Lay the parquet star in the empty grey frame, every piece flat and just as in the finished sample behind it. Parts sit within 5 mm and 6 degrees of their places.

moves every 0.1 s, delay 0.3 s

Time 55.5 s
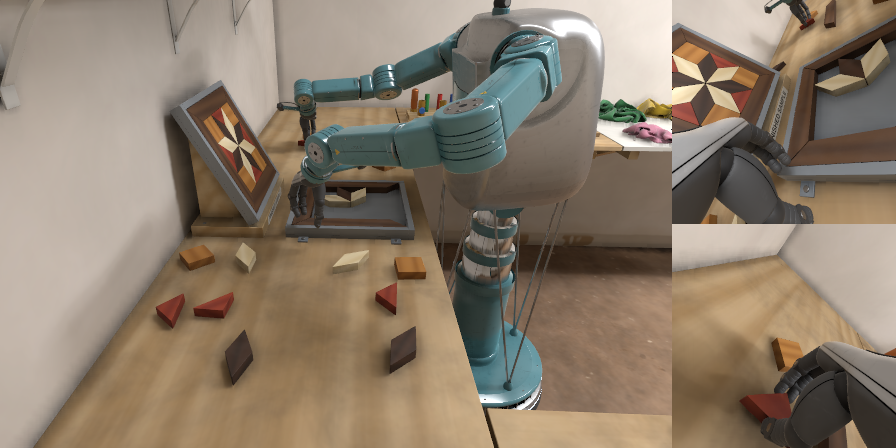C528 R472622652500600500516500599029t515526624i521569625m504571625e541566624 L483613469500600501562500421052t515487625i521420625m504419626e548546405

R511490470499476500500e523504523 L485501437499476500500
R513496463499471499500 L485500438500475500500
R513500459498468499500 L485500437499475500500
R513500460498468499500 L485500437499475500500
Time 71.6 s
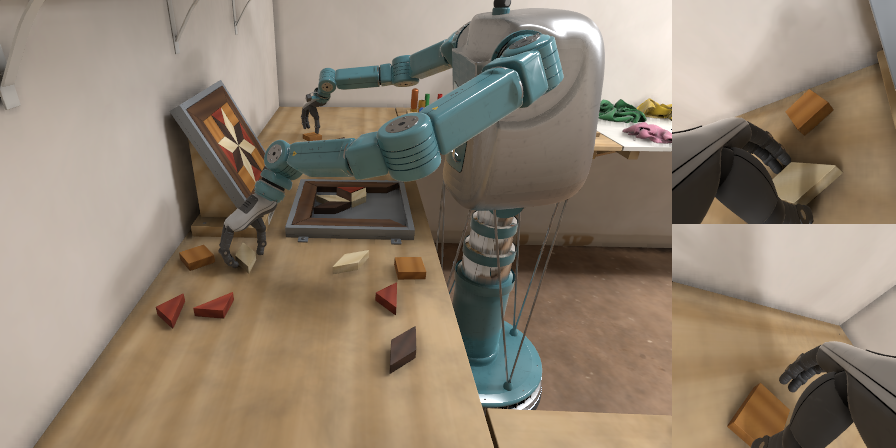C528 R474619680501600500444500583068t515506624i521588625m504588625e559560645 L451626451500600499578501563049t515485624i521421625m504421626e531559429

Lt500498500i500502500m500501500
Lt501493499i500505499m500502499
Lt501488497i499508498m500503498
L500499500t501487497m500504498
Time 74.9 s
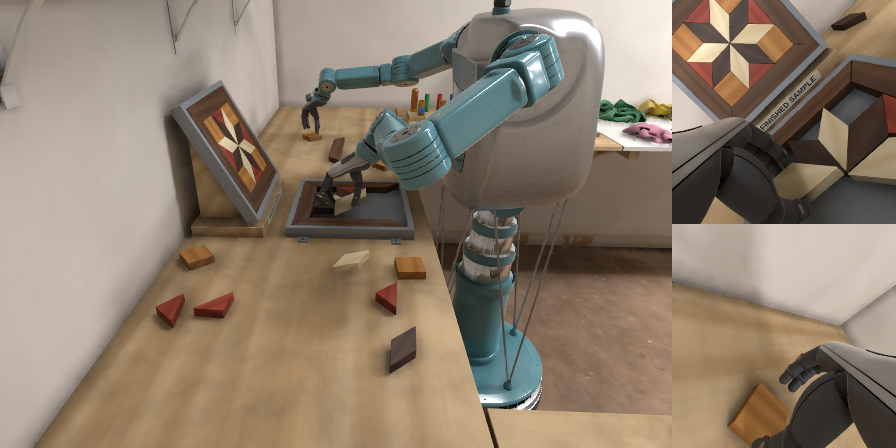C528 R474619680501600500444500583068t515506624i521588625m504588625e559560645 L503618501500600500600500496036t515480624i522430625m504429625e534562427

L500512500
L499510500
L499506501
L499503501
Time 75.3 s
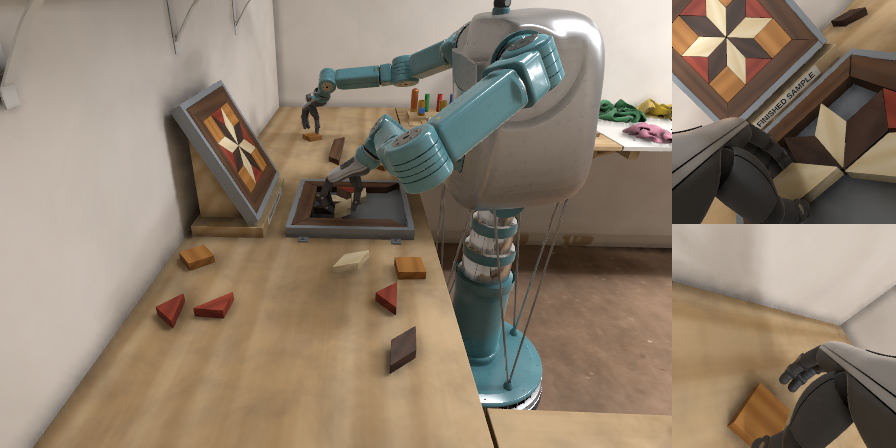C528 R474619680501600500444500583068t515506624i521588625m504588625e559560645 L503621501500600501600500496036t515480624i522430625m504429625e535563427

hold
L500500500
hold
R500500500500501501500 Lt501489499i499507499m500503500
R500503499 Lt500496500i500502500m500501500
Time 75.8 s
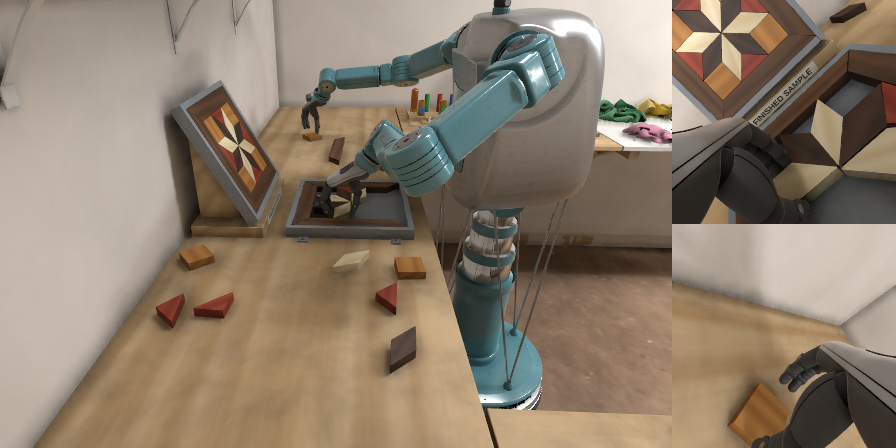C528 R474619680501600500444500583068t515506624i521588625m504588625e559560645 L503624501500600501600500496036t515480624i522430625m504429625e535565427

R501506499 Lt500501500i500499500m500499500
R501510499 Lt500501500i500499500
R500511499 Lt500502500i500498500m500498500
R500511499 Lt500502500i500498500m500497500
R500508500t500505500i500497500m500497500 L500499500t500503500i500498500
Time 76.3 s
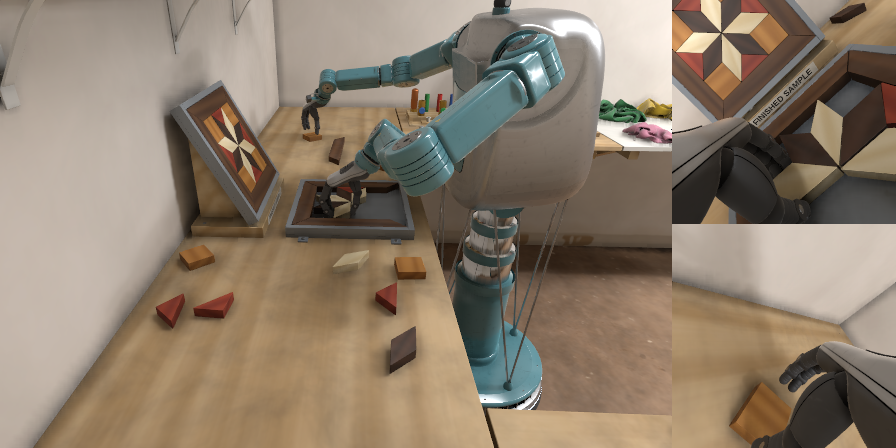C528 R474620680500600500445500583068t515506624i521588625m504588625e559561645 L503623501500600501600500496038t515481625i522429626m504428626e535565427

R500504500t500507500i500494500m500492500 L500494500t500501500i500497500m500497500
Rt500507500m500490500 L500487499i500497500
Rt500506500i500495500m500495500 L501480495t501503500i500494500m500495500
Rt500500501i500495500m500501500 L502476488e501484487
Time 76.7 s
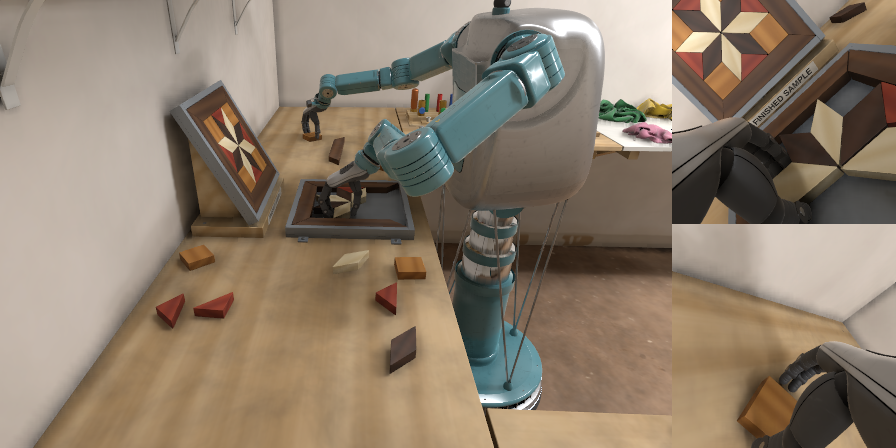C528 R474625679500600500445500583066t515506624i521588625m504588625e558563644 L503623501500600501600500496043t515484625i522427626m504426625e535565427

Rt500504500i500498500m500499500 L505481476t500502500
Rt500510500i500495500m500496500 L507489464500501499500
Rt501517498i500492499m500494499 L510496451
Rt501517498i500491499 L512499441500502500500
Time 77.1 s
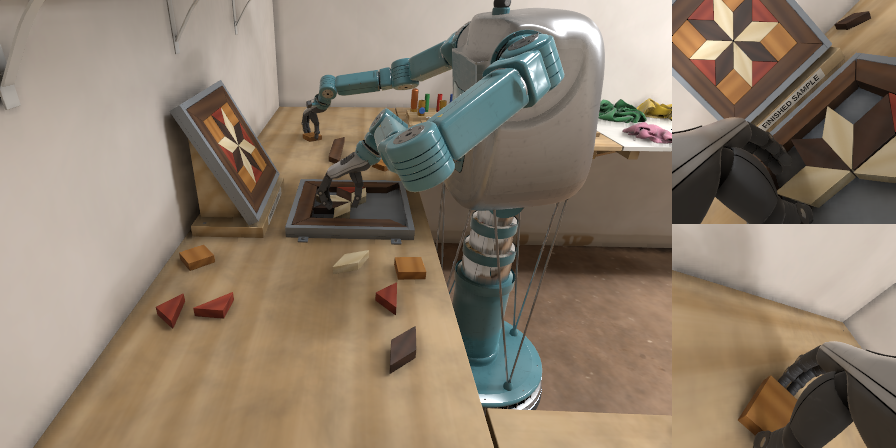C528 R474625679500600500445500583055t515511624i521581625m504582625e558563643 L503616499500600501600500496050t515486625i522421626m504421626e535561424

R500495500t501517498i500489499m500493499 L513500436
R500489499500499500500 L513500436500502500500
R501482495 L513500436
R501477488500498499500 L513500436499501500500
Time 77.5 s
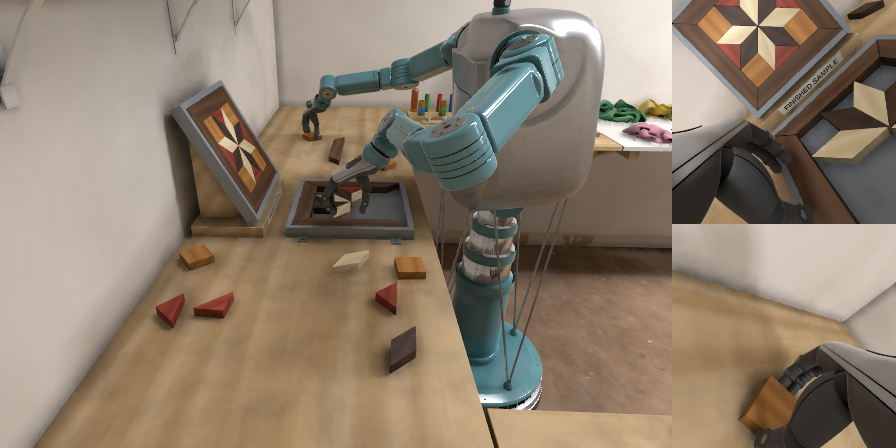C528 R474625679500600500445500583052t515513624i521581625m504581625e558563643 L507613479500600501600500495052t515487625i522420626m504420626e549553407

R503477476501495499500 L513500435499501500500
R504481464501493500500 L513501435500501500500
R506490451501491500500e513497509 L514500436500501500500e549473498
R507497440501490500500e509500505 L513500436500502500500e541477501
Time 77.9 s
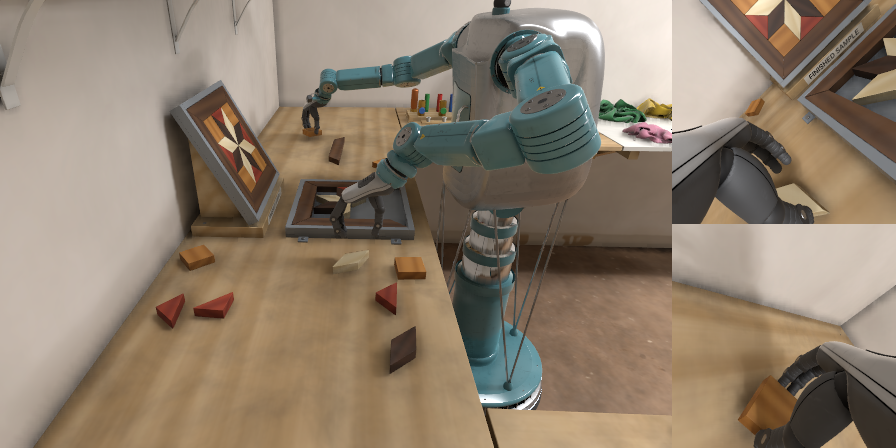C528 R474618677500600500444500583052t515513624i521580625m504581625e560561646 L512613452500600501600500492052t515487625i522420626m504420626e576539392

R508500435501489499500 L513500436
R508500438501489499500 L513501439500501499500
R506501453500491500500 L509500454499501500500
R504501470500494500500 L505499471
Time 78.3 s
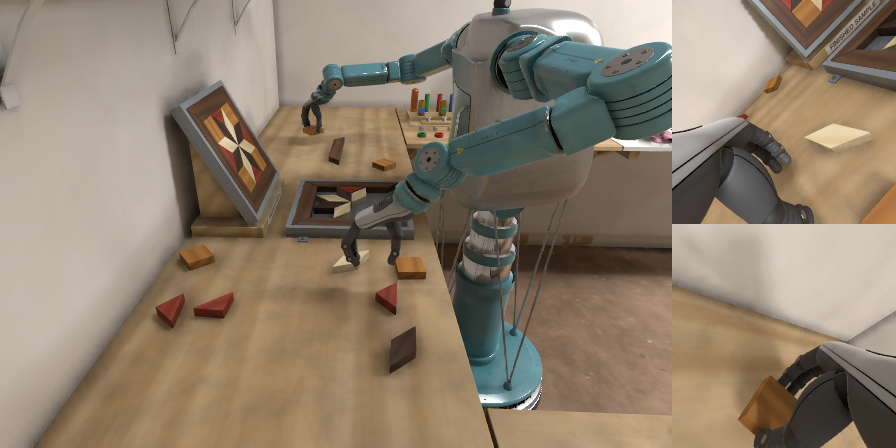C528 R476613657500600503434498575052t515513624i521580625m504581625e566560649 L518613425500600501599500490052t515487625i522420626m504420626e596527391

R502501479500496499500 L504499480500501500500
R502500480500497499500 L504500480e493487502
R502499479500497500500 L503501480e497494501
R503500479500496500500 L503500479e506503500
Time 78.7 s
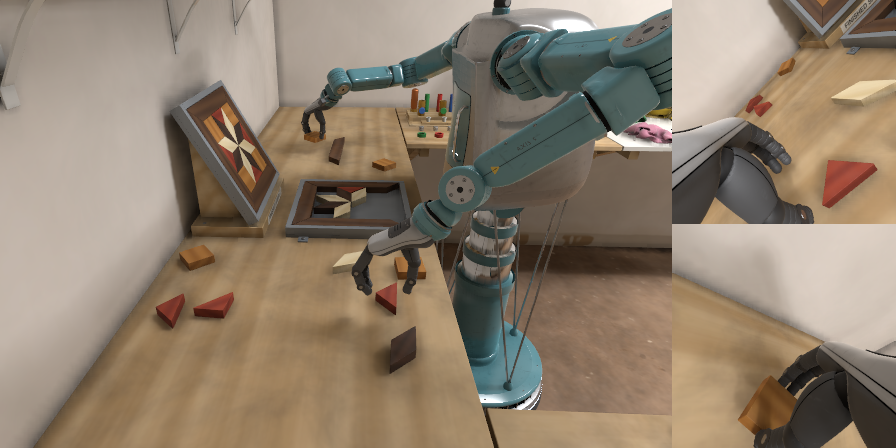C528 R479613637499600504425497566052t515513624i521580625m504581625e566562648 L522613405500600500599500489052t515487625i522420626m504420626e600518392

R504500469501494500500 L506504474499501500500e512516498
R506500451501491500500 L508511467e515527497
R507499438501489500500 L506515468500502500500e511525498
R508500435501488500500 L504515478
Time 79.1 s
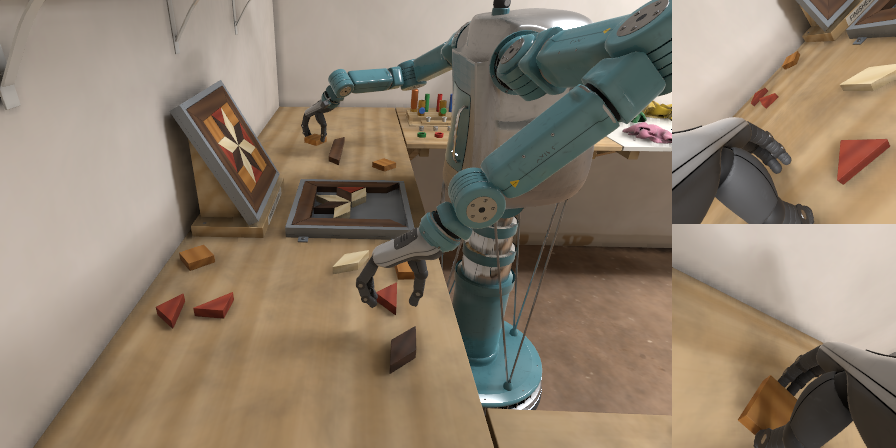C528 R480613629500600504421497562052t515513624i521580625m504581625e564564647 L524613396500600500599500489052t515487625i522420626m504420626e599516393

R508501436502489500500e480514477 L502509488
R508500436502489501500e479513473 L501503496
R508499435501488501500e479513469
R509500435501488500500e479513466 L500501500
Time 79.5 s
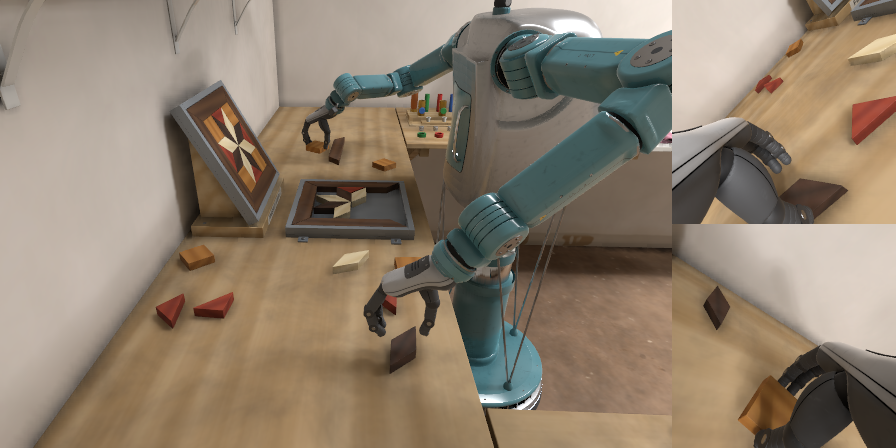C528 R483613605499600506413496549052t515513624i521580625m504581625e559569640 L526618384500600500599500487052t515487625i522420626m504420626e604525392

R508501436501488500500e479512463
R508500436501488501500e480510460
R508500435501489501500e481508458
R508500436501489501500e483506456
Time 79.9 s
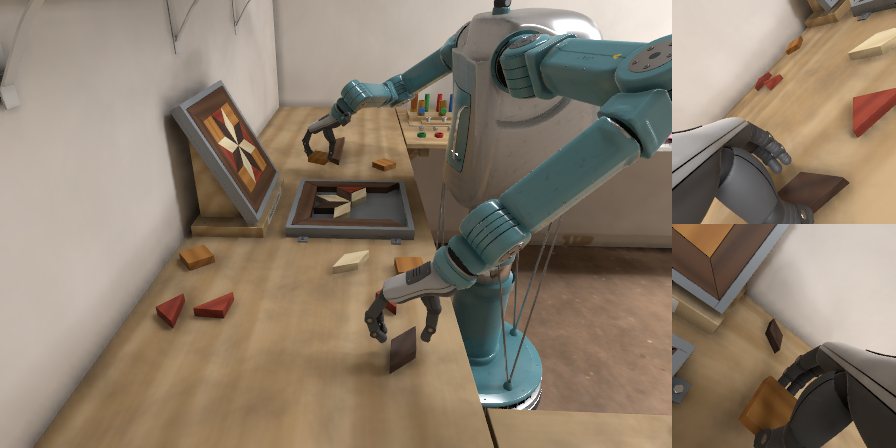C528 R486613577496600508406494534052t515513624i521580625m504581625e550575627 L526619383500600500599500486052t515487625i522420626m504420626e603526392

R508501442501489501500e487504459
R507503451501490501500e491503466
R505505464500492500500
R503506477500494500500
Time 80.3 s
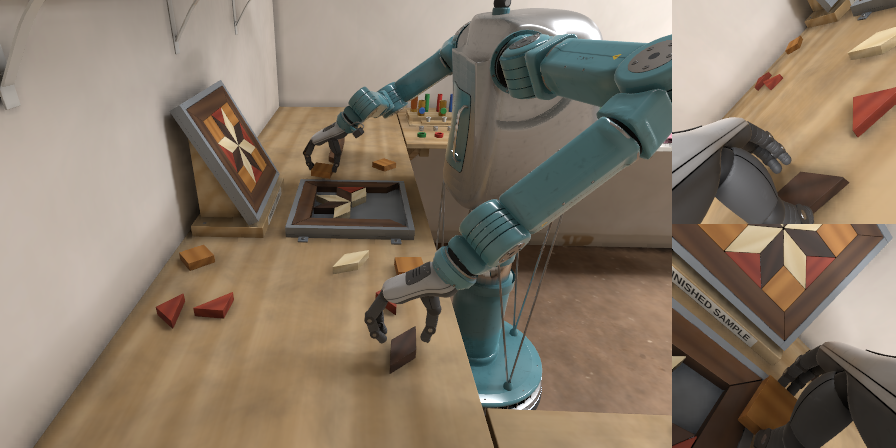C528 R489613550494599509402492517052t515513624i521580625m504581625e542578610 L526619383500600500599500486052t515487625i522420626m504420626e603526392

R501505488
hold
R500500500500499500500
hold
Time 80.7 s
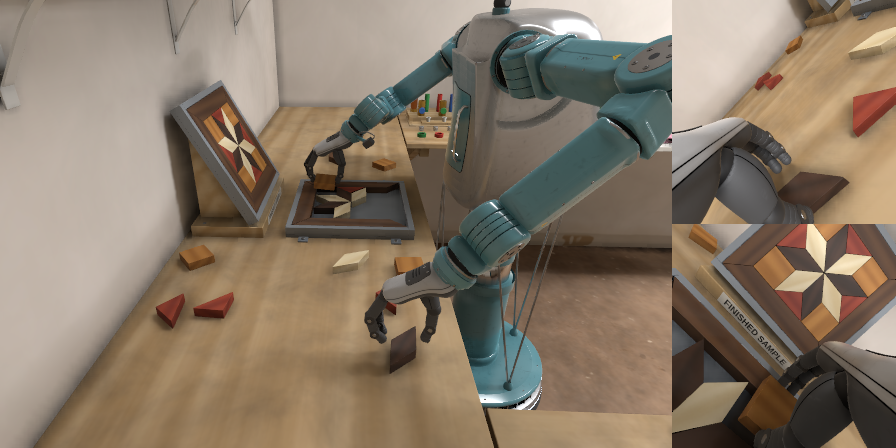C528 R491615534492599510401491505052t515513624i521580625m504581625e539580598 L526619383500600500599500486052t515487625i522420626m504420626e603526392

hold
R501501500
R501502500500500501500
R501503500501499501500
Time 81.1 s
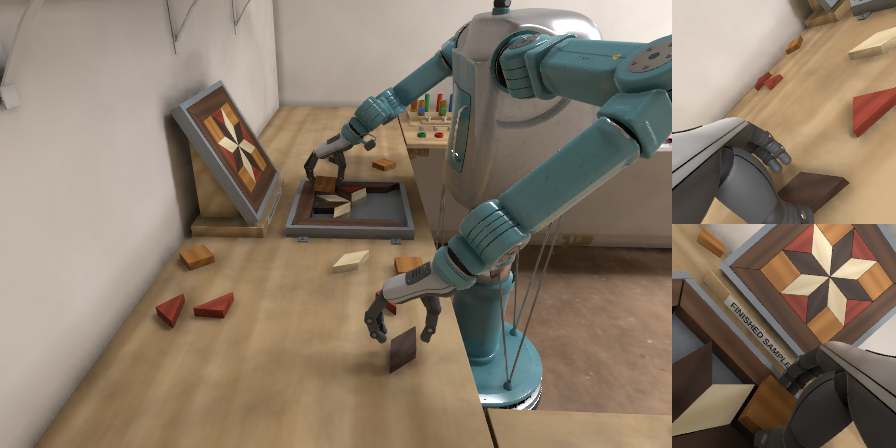C528 R492615533492599510400491504052t515513624i521580625m504581625e539580598 L526619383500600500599500486052t515487625i522420626m504420626e603526392

R501504500
R501504499500500500500
R502503498
R502503499499500499500
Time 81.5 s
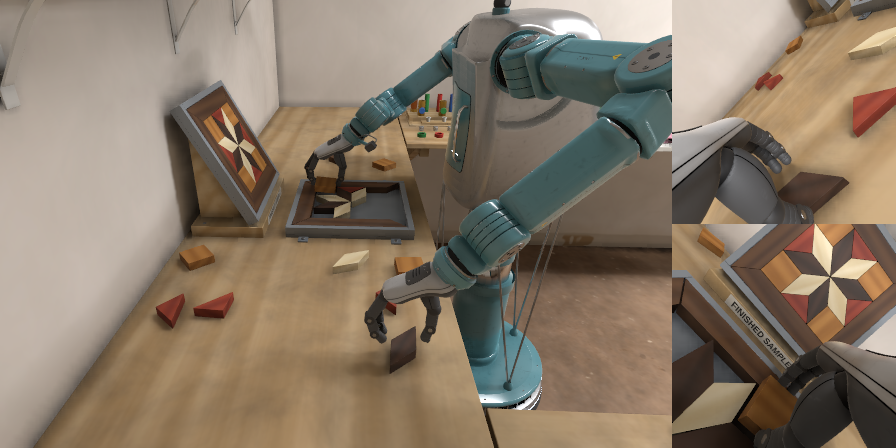C528 R492616533491599510401490503052t515513624i521580625m504581625e540580598 L526619383500600500599500486052t515487625i522420626m504420626e603526392

R501504501498500498500
R499505502495500496500
R497506503492500493500
R498504502493500494500
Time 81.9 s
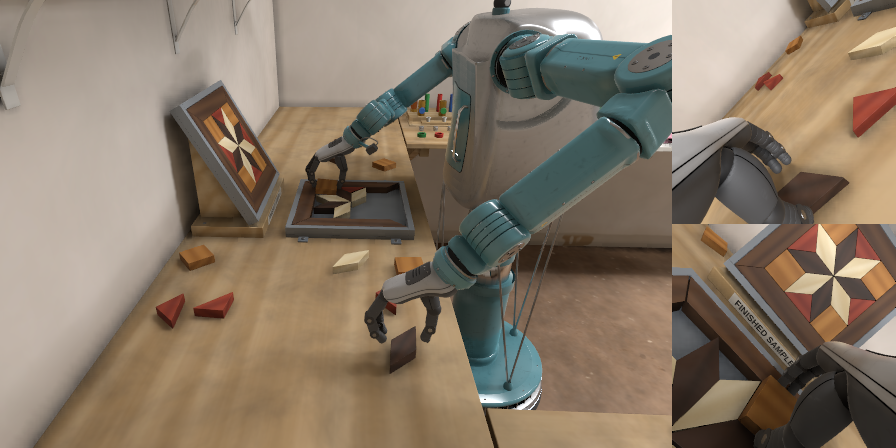C528 R493618532491599510400491503052t515513624i521580625m504581625e540581597 L526619383500600500599500486052t515487625i522420626m504420626e603526392

R499502501497500497500
hold
hold
hold
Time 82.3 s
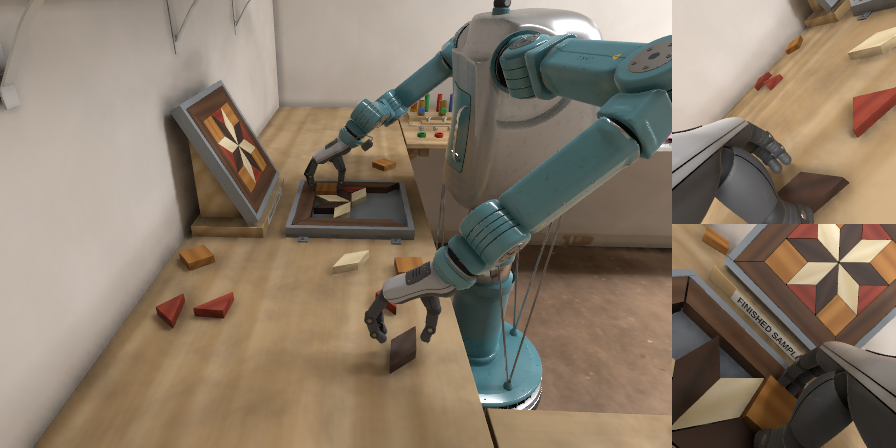C528 R492620533499600501400499503052t515513624i521580625m504581625e542582600 L526619383500600500599500486052t515487625i522420626m504420626e603526392

Rt501516498i499491499m500494499
Rt501508500i499495500m500497500 L501504500
Rt500499500i501500500m500501500 L501508501
Ri501501500 L500510501
Rt500499500i500502500m500502500 L500512500
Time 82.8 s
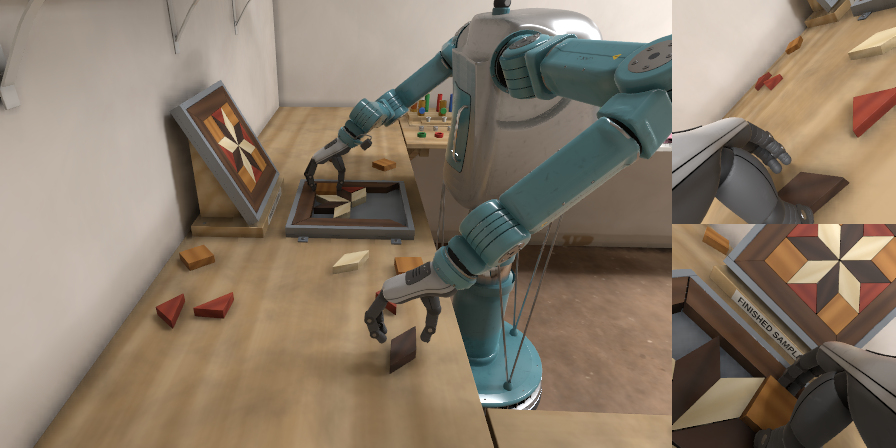C528 R492620533499600501400499503052t515513624i521580625m504581625e542582600 L526619383500600500599500486052t515487625i522420626m504420626e603526392

Rt500498500i500502500m500502500 L500510499
R500499500t500497500i500503500m500504500 L500508499t500496500i500503500m500503500
R500494500t500496500 L500504500t500494500i500509500m500509500
R500488501t500498500m500502500 Li500507500m500505500
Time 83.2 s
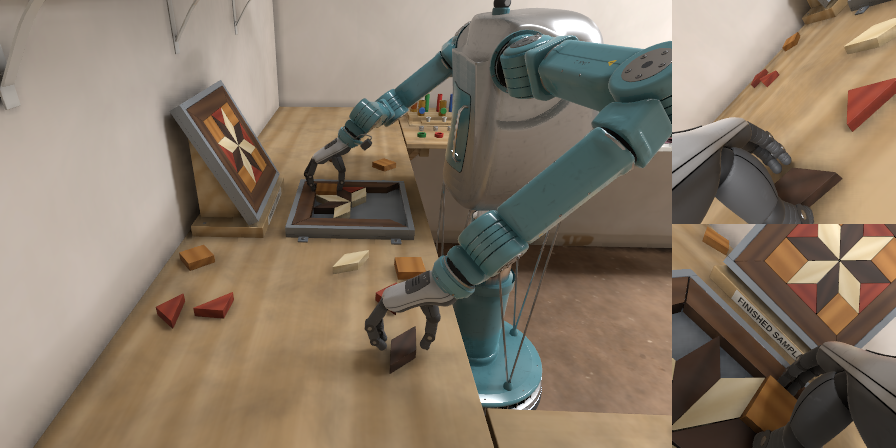C528 R492620533499600501400499503056t515511625i521582625m504582625e542582600 L527624383500600500599500486052t515487625i522420626m504420626e602528391

R501484504500499500500 Lt500495500i500506500m500506500
R502484509500498500500 Lt500495500i500504500m500504500
R504489518500496500500e501493522 Lt500499500i500502500m500501500
R507495527500493500500e506493533 Lt500495499i499504499m500501499
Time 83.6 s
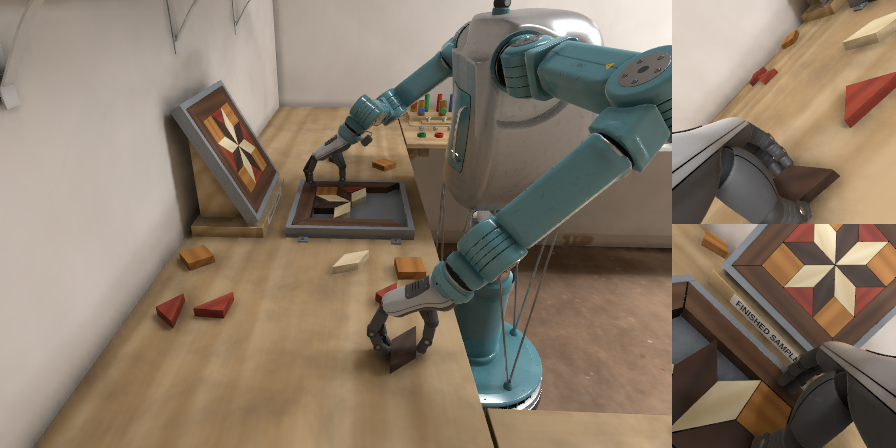C528 R492617533499600501400499503062t515508625i522585625m504586625e541581600 L527626383500600500599500486040t515482625i522427626m504426626e601530391

R510496537500491499500 Lt501489497i499507498m500502498
R512493544500489499500 Lt501486497i499509498m500504499
R512488547500488500500 L500495500
R513486547500488500500 L500489501500501500500t501487498i500510498m500505499
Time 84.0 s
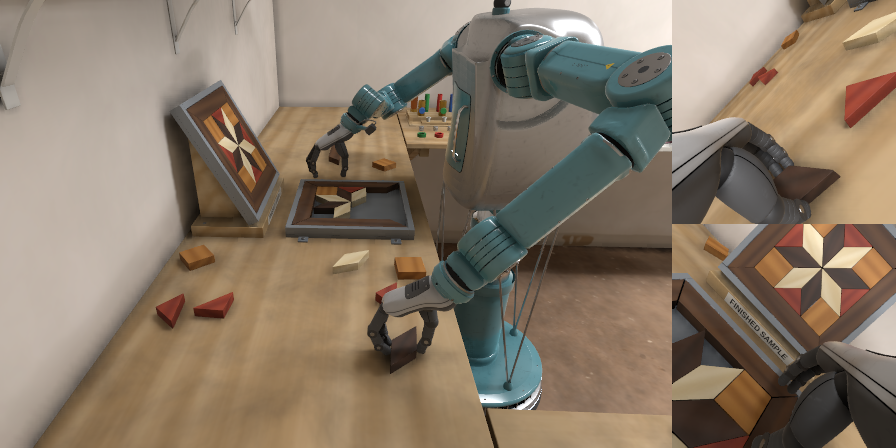C528 R495613542499600501400499495062t515508625i522585625m504586625e542578609 L527626383500600500599500486038t515481625i521429626m504428625e601530391

R513485547500488499500 L500482505500503500500
R512485547500488499500e531468549 L499477511500506500500
R512485547500488499500 L498477521500511500500
R512484547500488499500 L496480532500517500500
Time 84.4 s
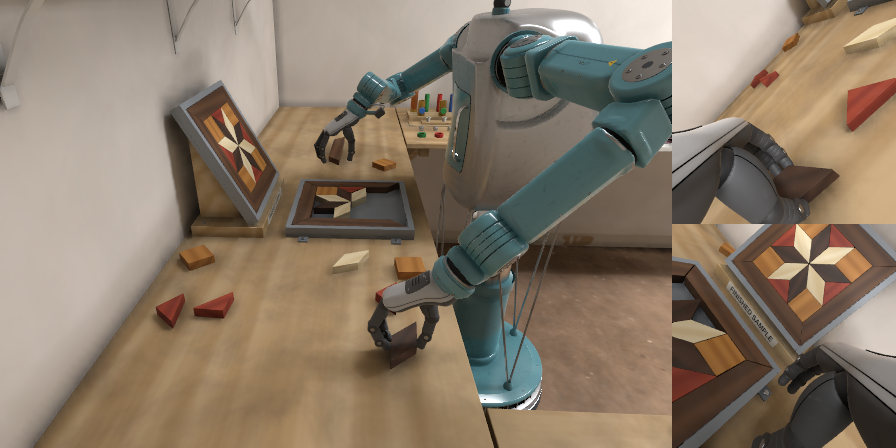C528 R500607562499600500402499478062t515508625i522585625m504586625e551573631 L527622383500600500599500485036t515480624i521429625m504429625e602529391

R512485548500488500500 L495488544500523500500
R512485547500489500500 L494496554500528500500
R510487540500490499500 L494500558501531500500
R508490532500491499500 L493500558501531500500
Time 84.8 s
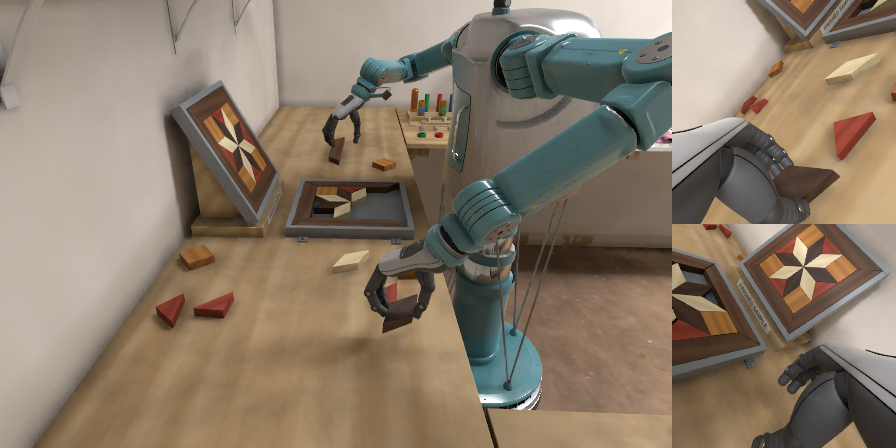C528 R505601582500600500408500461062t515508625i522585625m504586625e566558650 L526613394500600500594500466036t515480624i521430625m504429625e605525392

R506493523500492500500 L493500558500530500500
R504496515500495500500 L494500558500530500500
L494500558501531500500
R500500501500499499500 L493500557501531500500
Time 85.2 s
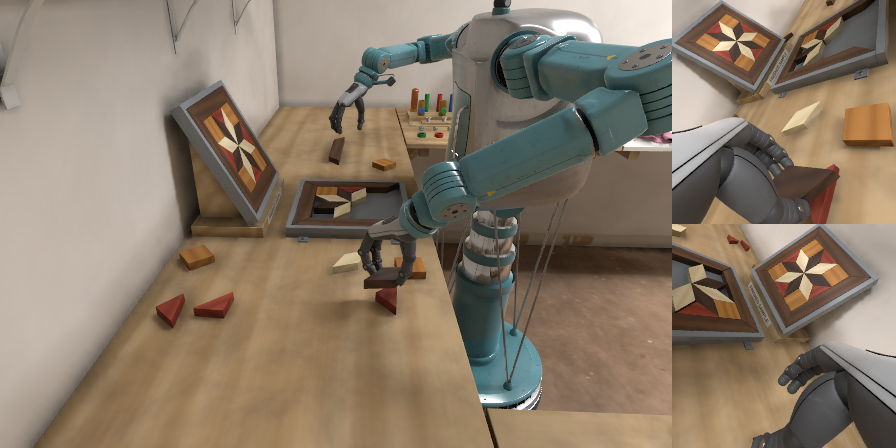C528 R509596597500600500415500448062t515508625i522585625m504586625e582544659 L523613418500600500570500429036t515480624i521430625m504429625e599527391

L493500557500530500500
L493499558500530500500
L494499558500530500500
L494500558500530500500e445519520
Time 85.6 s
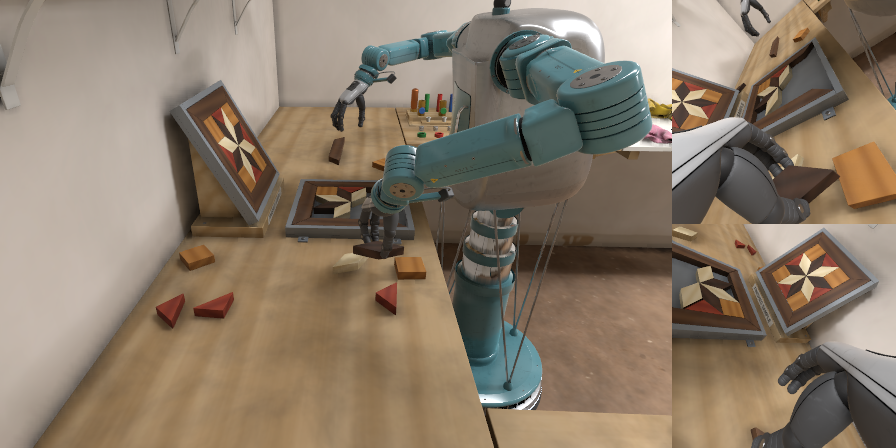C528 R510595600500600500417500445062t515508625i522585625m504586625e585541660 L520613443500600500532500405036t515480624i521430625m504429625e585533391

L493500558501530500500e442517527
L493500558500531500500
L494500558500531500500
L494500556500530500500
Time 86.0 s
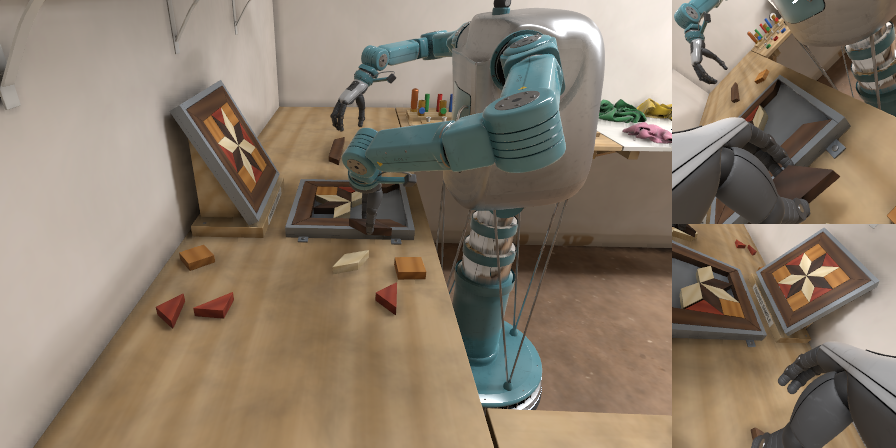C528 R510595600500600500417500445062t515508625i522585625m504586625e585541660 L518613468500600500488500401036t515480624i521430625m504429625e564542396

L495503549500527500500
L496506540500524500500e465508544
L497509528501518500500
L498510517501512500500
